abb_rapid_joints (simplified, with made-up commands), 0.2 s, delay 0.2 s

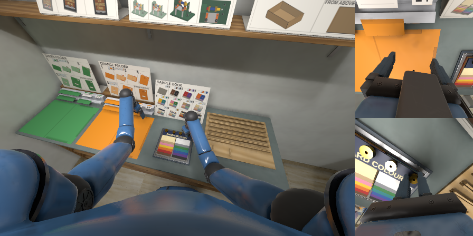R joints -20 18 83 0 -101 166, 519 -55 48, 0 0 -100, 57 -82 0, 22. L joints 13 34 68 2 -98 -34, 635 339 112, 8 -1 -100, -36 -93 -2, 94. Torso joints 756. Base. Camera 103 4 833, 58 3 -81, 6 -100 0
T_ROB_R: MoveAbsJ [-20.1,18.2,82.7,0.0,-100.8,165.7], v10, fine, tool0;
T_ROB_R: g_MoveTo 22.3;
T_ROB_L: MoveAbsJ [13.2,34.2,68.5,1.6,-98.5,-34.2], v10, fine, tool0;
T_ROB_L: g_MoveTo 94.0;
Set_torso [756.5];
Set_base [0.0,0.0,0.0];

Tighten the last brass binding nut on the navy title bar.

T_ROB_R: MoveAbsJ [-20.1,18.2,82.6,0.0,-100.7,168.1], v10, fine, tool0;
T_ROB_R: g_MoveTo 33.3;
T_ROB_L: MoveAbsJ [13.2,34.2,68.4,1.6,-98.4,-34.2], v10, fine, tool0;
Set_base [0.0,0.1,0.0];
